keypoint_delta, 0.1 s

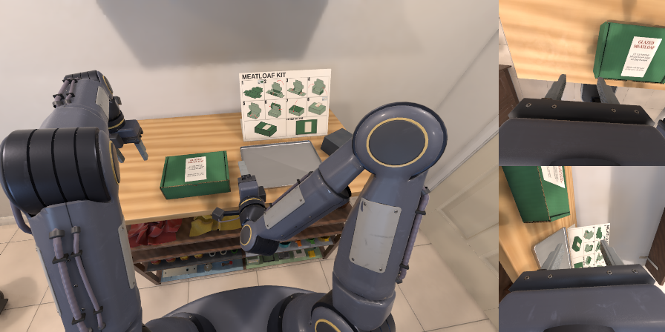R -20 468 397, -19 17 97, -4 -99 16, 70. L -362 433 440, 0 100 3, 99 0 15, 60. Base. Head -8 47. Camera 623, 0 73 68, 100 0 0

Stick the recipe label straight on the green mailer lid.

R531479505500504500499495501 L500500500 B500500500
